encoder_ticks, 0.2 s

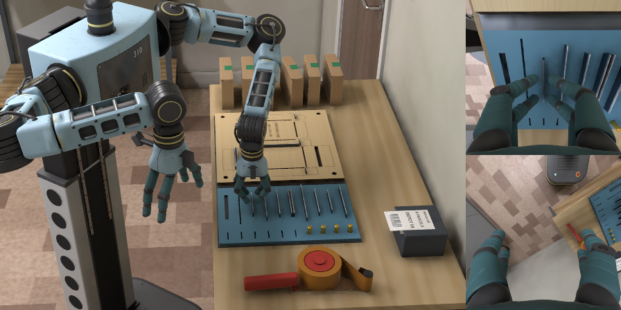R joints 118 60 -102 109 -73 98 138, 438 -255 1168, 0 0 -100, 0 100 0, 112, tips 19 -66 131, 19 66 131, -19 66 131, -19 -66 131. L joints 73 50 -109 115 -115 67 106, 367 174 851, 0 0 -100, 83 55 0, 14, tips 18 15 131, 19 -15 131, -19 -15 131, -19 15 131. Torso joints 782. Base. Camera 1151 -1137 2056, -44 69 -57, 85 53 -2
3390,2733,893,3284,1218,3161,3620,112,19,-66,131,19,66,131,-19,66,131,-19,-66,131,2878,2613,809,3355,737,2811,3254,14,18,15,131,19,-15,131,-19,-15,131,-19,15,131,782,0,0,2048

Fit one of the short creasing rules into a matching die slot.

3390,2734,893,3284,1219,3161,3620,112,19,-66,131,19,66,131,-19,66,131,-19,-66,131,2872,2607,808,3347,731,2806,3261,14,18,16,131,19,-16,131,-19,-15,131,-19,15,132,782,0,0,2048
